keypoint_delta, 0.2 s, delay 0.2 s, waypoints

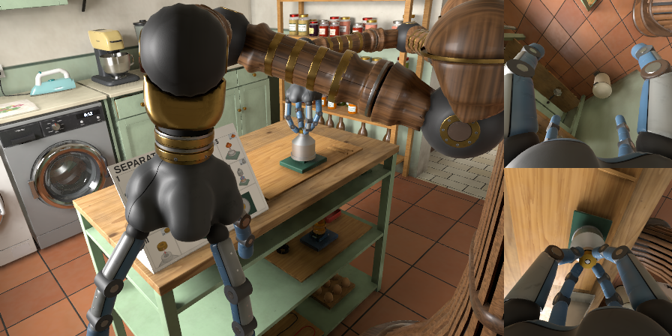R 166 508 1350, 0 100 0, 21 0 -98, 31, tips 0 -24 182, 24 1 181, -1 26 181, -27 -1 182. L -105 334 359, -15 99 0, 69 10 72, 195, tips 0 110 179, 110 0 179, 0 -110 179, -110 0 179. Base. Camera 1491, -3 44 90, 100 6 0

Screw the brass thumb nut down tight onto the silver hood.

R500502500510500485490499513t500511493i488499492m501486491r515501491 L500500500500500500500500500 B500500500
